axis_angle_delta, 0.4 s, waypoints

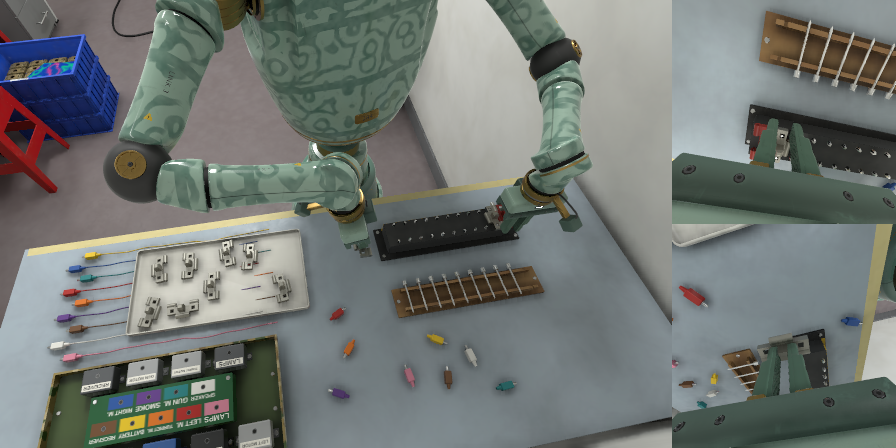R 372 -124 102, 8 24 -97, -95 30 0, 11. L 477 190 88, -1 0 -100, -27 -96 0, 17. Base. Camera 699 -335 769, -48 23 -84, 43 90 0

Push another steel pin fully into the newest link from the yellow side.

right position: 1.4 11.9 0.1; rotation: 0.31 -0.44 0.84 1.3; gripper: 0.0
left position: 4.9 -1.9 -5.2; rotation: -0.03 -1.00 0.02 0.5
base: 0.0 0.0 0.0
